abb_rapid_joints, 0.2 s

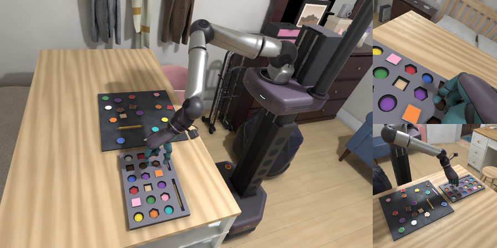R joints 25 85 64 94 47 -50 -80, 625 190 947, 6 18 -98, 100 -5 5, 28, tips 15 17 124, 15 76 125, 7 44 72, -10 41 63, -21 40 57. Torso joints 850. Base. Camera 787 699 1591, -34 -69 -64, -93 33 14
MoveAbsJ [24.9,84.8,64.3,94.4,47.0,-49.8,-79.6], vmax, fine, tool0;
g_MoveTo 28.3;
Set_thumb [15.0,16.8,124.4];
Set_index [14.9,76.5,125.3];
Set_middle [6.7,43.7,71.5];
Set_ring [-10.2,40.9,63.1];
Set_little [-21.4,39.8,56.8];
Set_torso [850.2];
Set_base [0.0,0.0,0.0];

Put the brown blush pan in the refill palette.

MoveAbsJ [31.6,81.7,63.2,96.9,49.7,-47.6,-82.8], vmax, fine, tool0;
g_MoveTo 27.1;
Set_thumb [15.0,17.6,124.7];
Set_index [14.9,76.0,125.3];
Set_middle [6.7,43.5,73.0];
Set_ring [-10.3,41.0,64.2];
Set_little [-20.7,39.3,58.7];
Set_base [-0.2,-0.2,0.0];
